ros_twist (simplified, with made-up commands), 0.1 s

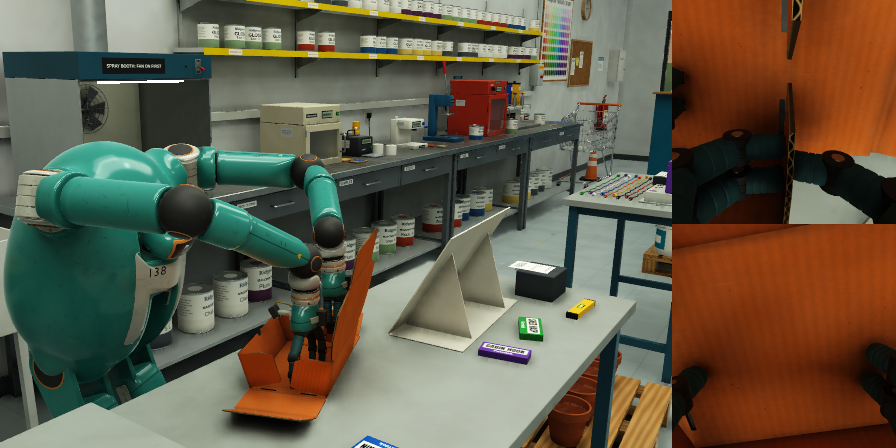R 491 -28 818, 1 0 -100, 0 100 0, 111, tips 0 -64 145, 12 65 146, -12 64 146. L 512 126 844, 12 2 -99, -9 100 1, 0, tips 0 10 127, 12 -6 130, -12 -6 129. Base. Camera 990 -1254 1438, -33 92 -23, 94 34 1

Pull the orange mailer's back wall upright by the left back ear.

right_twist: {linear: {x: 0.000, y: 0.000, z: 0.000}, angular: {x: 0.00, y: 0.00, z: 0.00}}
right_gripper: {position: 0.096}
right_thumb: {thumb_x: 0.000, thumb_y: 0.018, thumb_z: 0.002}
right_index: {index_x: 0.000, index_y: -0.012, index_z: 0.001}
right_middle: {middle_x: 0.000, middle_y: 0.000, middle_z: 0.000}
left_twist: {linear: {x: -0.026, y: 0.000, z: -0.017}, angular: {x: 0.00, y: 0.00, z: 0.00}}
left_gripper: {position: 0.000}
left_thumb: {thumb_x: 0.000, thumb_y: 0.000, thumb_z: 0.000}
left_index: {index_x: 0.000, index_y: 0.000, index_z: 0.000}
left_middle: {middle_x: 0.000, middle_y: 0.000, middle_z: 0.000}
cmd_vel: {linear: {x: 0.000, y: 0.000}, angular: {z: 0.00}}
